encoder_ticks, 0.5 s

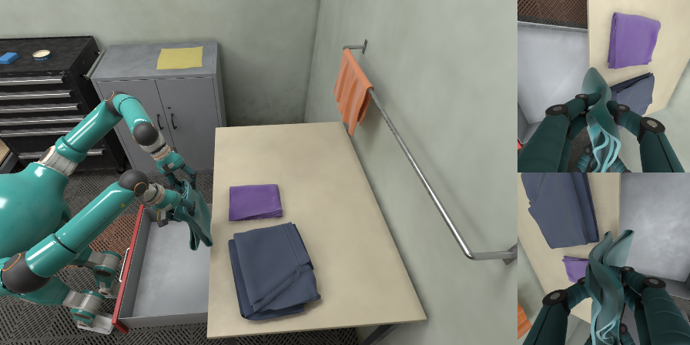R joints 147 36 -84 59 104 -77 -137, 655 65 1020, 36 26 -90, -89 -20 -42, 4, tips 0 -11 145, 12 11 145, -12 9 148. L joints 154 71 -97 91 102 -76 -118, 629 173 1023, 45 -10 -89, 88 19 43, 5, tips 0 11 145, 12 -10 147, -12 -10 148. Torso joints 303. Base. Camera 954 -433 1802, -9 67 -74, 99 13 0
3723,2453,1092,2723,3229,1167,487,4,0,-11,145,12,11,145,-12,9,148,3798,2856,947,3087,3210,1181,703,5,0,11,145,12,-10,147,-12,-10,148,303,0,0,2048

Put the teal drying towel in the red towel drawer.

3723,2452,1091,2722,3229,1167,487,0,0,12,133,12,0,140,-12,-13,138,3797,2855,947,3085,3211,1181,703,0,0,-13,132,12,8,138,-12,10,138,303,8,-72,2048
